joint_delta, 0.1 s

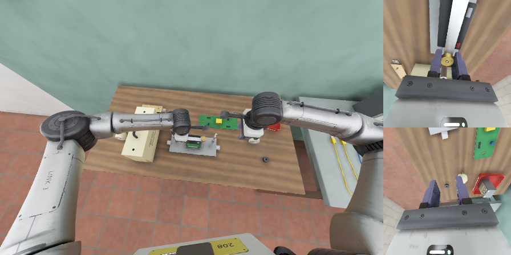R joints 75 58 -80 131 82 -93 -5, 387 -237 257, 0 0 -100, 98 -22 0, 36. L joints 79 18 -103 102 75 -76 -16, 442 8 133, 0 0 -100, -97 23 0, 24. Torso joints 371. Base. Head -7 66. Camera 219 -7 737, 41 -5 -91, -11 -99 0

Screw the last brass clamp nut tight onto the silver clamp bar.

R500500500501500500501500 L501500499503501500489476 B500500500
